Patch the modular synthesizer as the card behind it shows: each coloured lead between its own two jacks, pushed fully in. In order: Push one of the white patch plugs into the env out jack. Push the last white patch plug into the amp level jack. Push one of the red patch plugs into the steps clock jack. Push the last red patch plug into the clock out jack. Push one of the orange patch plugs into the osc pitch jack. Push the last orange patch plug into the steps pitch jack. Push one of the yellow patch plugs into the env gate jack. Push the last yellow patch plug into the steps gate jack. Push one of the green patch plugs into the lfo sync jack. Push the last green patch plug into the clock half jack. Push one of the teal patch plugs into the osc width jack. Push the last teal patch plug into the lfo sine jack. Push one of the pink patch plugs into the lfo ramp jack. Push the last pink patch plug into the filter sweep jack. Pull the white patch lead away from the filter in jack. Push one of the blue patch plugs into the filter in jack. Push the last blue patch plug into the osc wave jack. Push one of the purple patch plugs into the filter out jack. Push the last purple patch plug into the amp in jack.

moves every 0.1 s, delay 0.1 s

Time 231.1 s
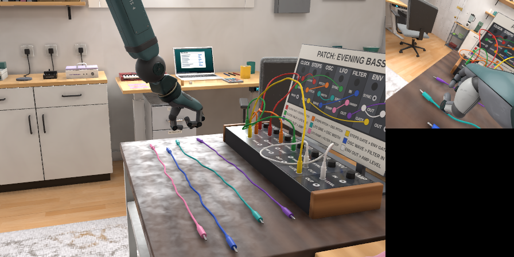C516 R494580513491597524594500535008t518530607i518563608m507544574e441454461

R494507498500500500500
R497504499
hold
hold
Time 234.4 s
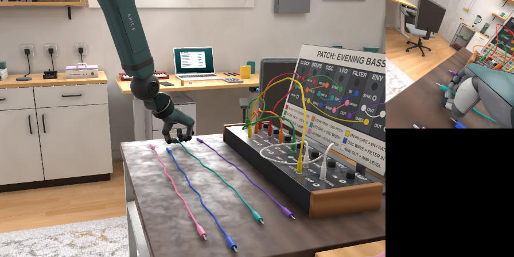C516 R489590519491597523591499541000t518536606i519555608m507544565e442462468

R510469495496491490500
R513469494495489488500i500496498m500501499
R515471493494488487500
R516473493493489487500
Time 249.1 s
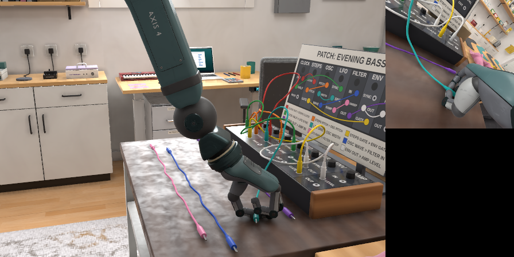C516 R531593410500600504599500487000t518537604i519556607m506544571e462464411

Rm500500497
Rm500500497
hold
Rm500500497
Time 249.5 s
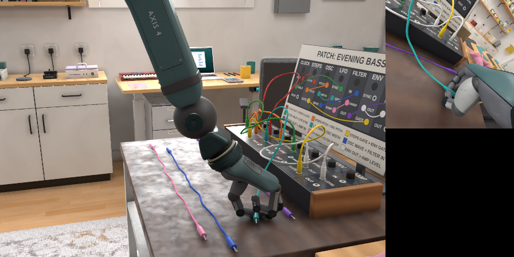C516 R531593410500600504599500487000t518537605i519556607m507544567e462464411

R500496500500500499500t501512493i503487491m500500497
R500488500501501498500t501511494i502488492
R498478502502503497500t501510495i503489493m500501498
R496470505504504496500t501509495
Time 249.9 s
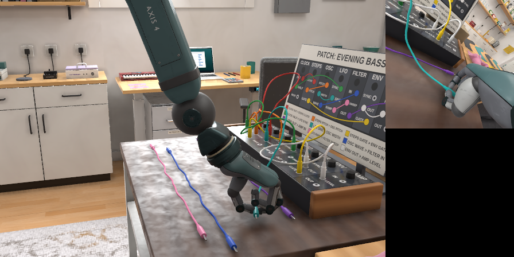C516 R531590410502600505599498486000t518537605i519556607m507544564e461462411

R492467510505505495500i502490494
R488467515506505494500
R484468522507505492500t500508496
R481469527509505491500
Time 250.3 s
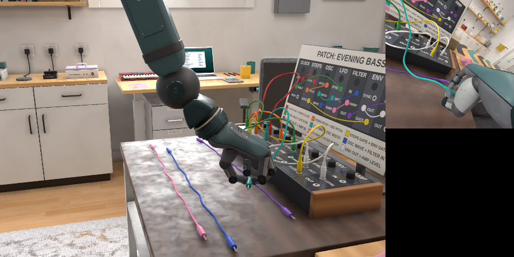C516 R527576415511599512597492479000t518537605i519556607m507545563e455451413

R480473534511505490500
R480478539514505489500t501508496
R480485543515504489500
R480491544516502489500
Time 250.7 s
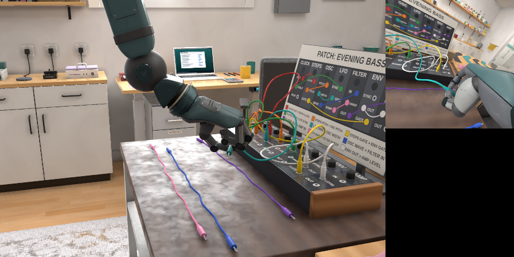C516 R519564430527592527593482470000t518537605i519556607m507545563e447442418

R483494544517501490500
R488496543518501491500
R495496541518501491500
R503496538518501491500
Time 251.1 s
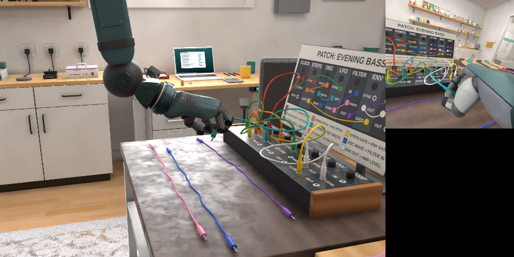C516 R513561447540579547590477462000t518537605i519555607m507545563e447443426

R513494535518501492500
R522492533519501493500
R532491529519502493500
R540491526518502494500
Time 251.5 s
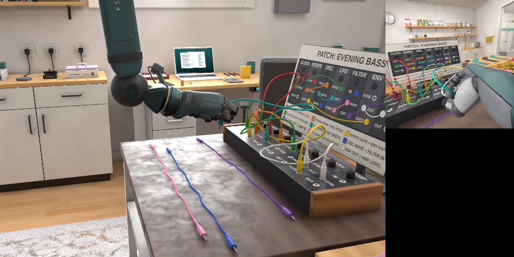C516 R520556462548559565587479455000t518537605i519555607m507545563e451449433

R547491522518503494500
R550491520517503494500
R551495518517502494500
R551502517518502495500
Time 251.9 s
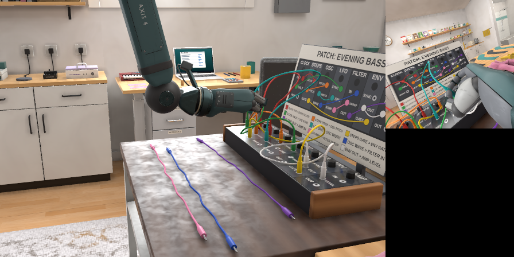C516 R540551473555536575583484447000t518537605i519555607m507545563e456458437

R542518512517502495500
R529534507514501496500
R515541502510501497500
R507538499505501498500
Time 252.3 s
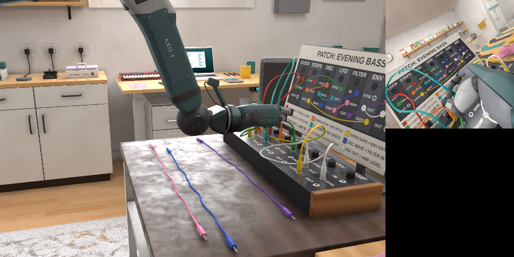C516 R555559479558515580582492443000t518537605i519555607m507545563e463476441

R502528497
R501518498
R500510498500500500500t501510495
R500506499
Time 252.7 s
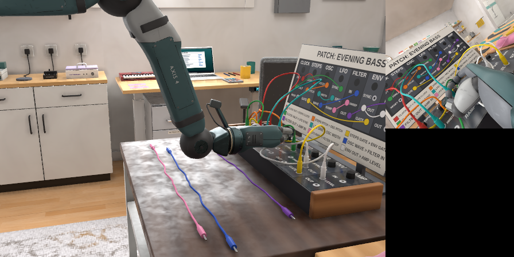C516 R556569478558512580581493442000t518537605i519555607m507545563e466489441

hold
hold
hold
R501503501499500499500
R502505502498500497500
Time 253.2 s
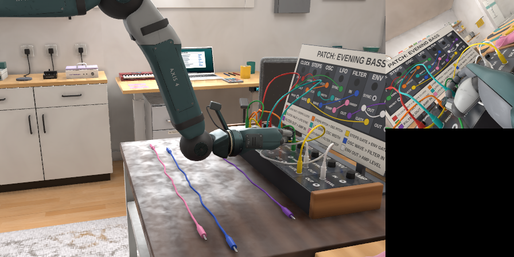C516 R556570478558512580581493442000t518537605i519555607m507545563e466490441

R502506503497500496500
R502505503497500496500
R501505502
R501505501
